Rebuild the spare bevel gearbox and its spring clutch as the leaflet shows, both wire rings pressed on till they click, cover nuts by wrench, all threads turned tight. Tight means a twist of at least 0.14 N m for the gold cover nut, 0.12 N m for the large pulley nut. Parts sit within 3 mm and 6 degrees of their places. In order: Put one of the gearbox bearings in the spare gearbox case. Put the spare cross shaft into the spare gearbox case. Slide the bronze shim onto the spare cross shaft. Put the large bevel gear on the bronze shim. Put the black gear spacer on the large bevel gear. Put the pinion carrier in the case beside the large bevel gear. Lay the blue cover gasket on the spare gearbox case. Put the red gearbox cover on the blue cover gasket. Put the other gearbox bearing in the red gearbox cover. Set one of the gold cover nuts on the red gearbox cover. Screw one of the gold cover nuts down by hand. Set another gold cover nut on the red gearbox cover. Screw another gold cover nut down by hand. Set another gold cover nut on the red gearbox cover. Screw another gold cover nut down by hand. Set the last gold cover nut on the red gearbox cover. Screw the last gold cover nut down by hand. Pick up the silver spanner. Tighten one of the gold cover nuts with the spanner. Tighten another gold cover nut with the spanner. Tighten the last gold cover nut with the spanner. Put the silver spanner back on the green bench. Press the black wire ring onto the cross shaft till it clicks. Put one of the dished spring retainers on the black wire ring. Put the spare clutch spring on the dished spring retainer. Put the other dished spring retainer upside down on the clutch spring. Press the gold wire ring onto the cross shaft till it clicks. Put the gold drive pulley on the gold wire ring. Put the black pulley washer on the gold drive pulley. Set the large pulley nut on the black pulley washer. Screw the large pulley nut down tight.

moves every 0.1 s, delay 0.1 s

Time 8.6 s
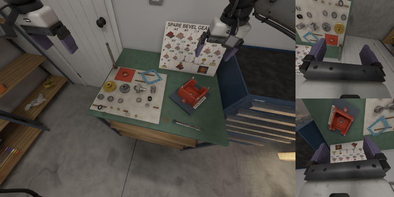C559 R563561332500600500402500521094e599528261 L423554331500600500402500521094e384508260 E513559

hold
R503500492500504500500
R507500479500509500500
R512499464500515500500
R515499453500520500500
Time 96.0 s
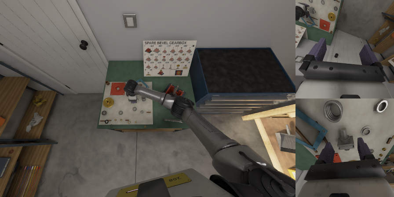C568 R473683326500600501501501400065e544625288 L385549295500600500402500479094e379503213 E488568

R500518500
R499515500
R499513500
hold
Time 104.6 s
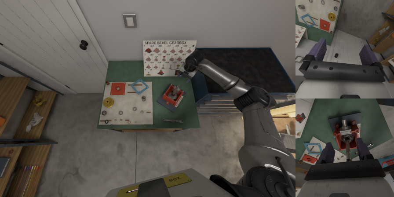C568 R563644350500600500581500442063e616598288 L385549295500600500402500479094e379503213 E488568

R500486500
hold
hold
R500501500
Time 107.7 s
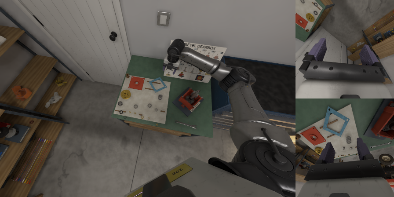C568 R541639358500600500592500461063e606595309 L379547265500600500409500458094e391501184 E468568

E433500
hold
hold
hold
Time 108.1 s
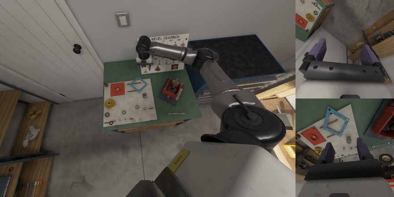C567 R496643368500600500600500494063e574599344 L374551227500600500428500430094e412505154 E455568

hold
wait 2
R500502500503493501469
R499504499505485501500
R499506498508478502500
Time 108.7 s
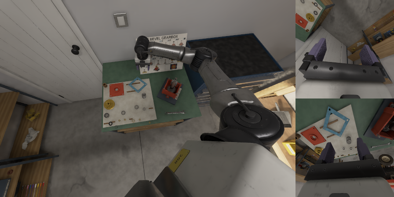C567 R494644368499600503600501502063e573599345 L375551225500600500430500429094e414505153 E455568

R497507499510473503500
R498509499511471503500
R498509498510471504500
R497510497509471505500
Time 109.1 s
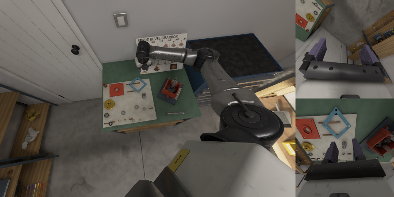C567 R493647367492599515592501540032e577599345 L375551225500600500430500429094e413505153 E455568

R497510498509471506500
R497510498509471508500
R497511497508471508500
R497513496507471509500
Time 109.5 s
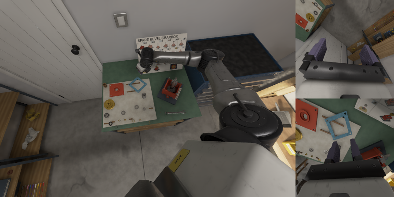C567 R491651366475595521567502574032e584600343 L375551225500600500430500429094e413505153 E455568

R496513495506470510500
R496513495504471510500
R497514495503471510500
R497515495503471511500
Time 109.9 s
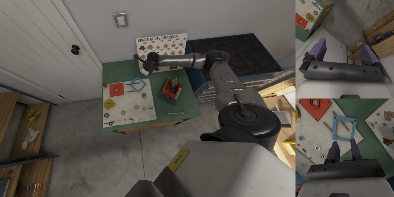C568 R488658364455589513531502595032e588602340 L372552226500600500429500430094e410507153 E455568

R497516494502471511500
R497516493500471511500
R497517493499470511500
R498518493498470511500
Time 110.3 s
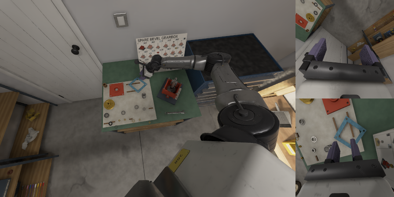C568 R487665361441580492489502599032e588605339 L372552226500600500429500430094e410507153 E455568

R499519493497470511500
R499519492496470511500
R499520492495471510500
R499522492495472510500
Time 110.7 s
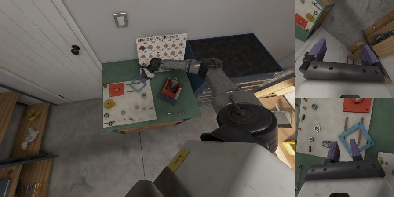C567 R488671359439570461448502585032e581613337 L375551225500600500430500429094e414505153 E455568

R500523493496475509500
R500522494498483505500
R499520497499492502500
R499513499
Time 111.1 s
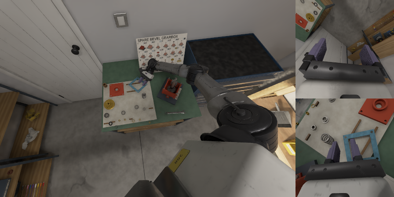C567 R488680356447561441425499566032e568619335 L375551225500600500430500429094e414505153 E455568

hold
hold
hold
R500500500
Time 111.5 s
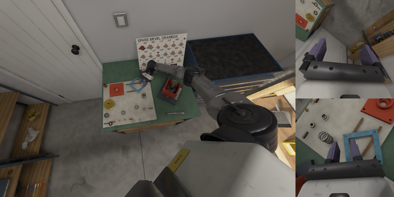C567 R488683356448561440424499565032e567620335 L375551225500600500430500429094e414505153 E455568

hold
hold
R499510499
R498519498501500499500
R497522497502500499500
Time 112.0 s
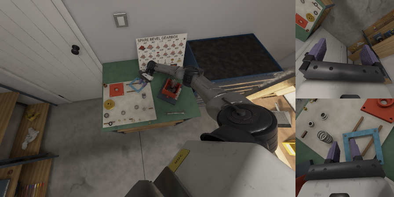C568 R486688355447561441425500566032e563623332 L372553226500600500429500430094e410507153 E455568

R498520498
R500517499
R500513498
R500508499
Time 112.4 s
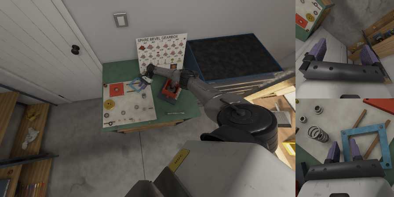C568 R485694355447562442425498566032e559625330 L372552226500600500429500430094e410507153 E455568

hold
hold
R500504494499500499480
hold
hold
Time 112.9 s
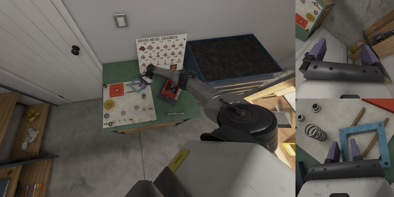C568 R485695356448563442425499566032e558626330 L372553226500600500429500430094e410507153 E455568

hold
hold
hold
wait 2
R500504493499500500520
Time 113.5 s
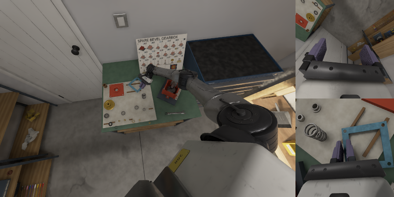C568 R485695356448563442425499566012e558626330 L372553226500600500429500430094e410507153 E455568

hold
hold
hold
hold
hold
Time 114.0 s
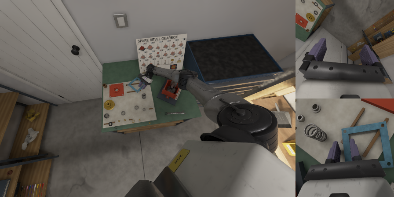C568 R485695356447563443425498567032e558626330 L372553226500600500429500430094e410507153 E455568

hold
hold
R501492494
R501478495
R502464500
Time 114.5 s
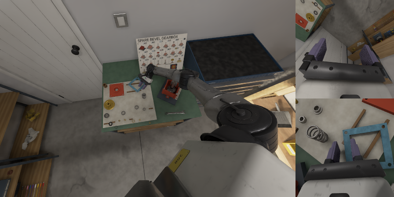C567 R487690354448562441425499566032e564623332 L375551224500600500430500429094e414505153 E455568

R502462505
R501483501
R500506498
R499512498
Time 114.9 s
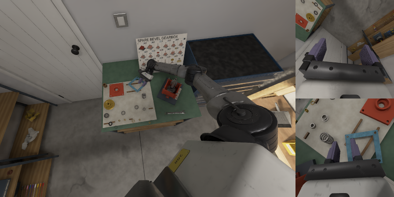C568 R486683355448563442425499567032e567621333 L372552226500600500429500430094e410507153 E455568

hold
hold
hold
hold
hold
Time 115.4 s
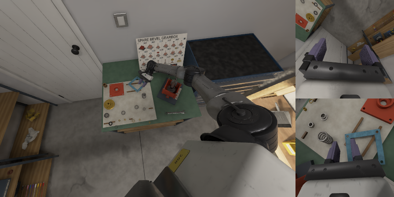C567 R487683355448562441425499566032e568620334 L375551225500600500430500429094e414505153 E455568

hold
R498509501499500499500
R495518503
R494521502498500499500
R496518502
